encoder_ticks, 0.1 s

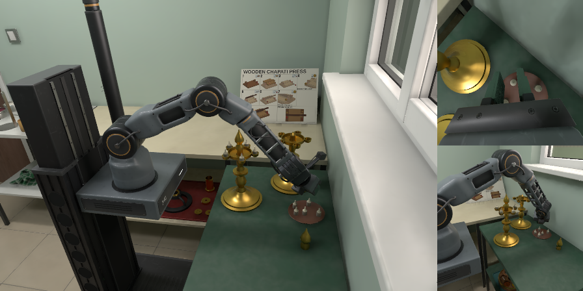R joints -5 59 82 75 30 69, 659 148 81, 40 52 -76, 79 -61 0, 26. Torso joints 486. Base. Camera 579 -804 757, -22 85 -47, 97 22 -6
1986,2717,2982,2899,2385,2829,26,486,0,0,2048

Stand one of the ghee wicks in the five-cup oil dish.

1986,2741,2970,2918,2382,2807,26,486,0,0,2048
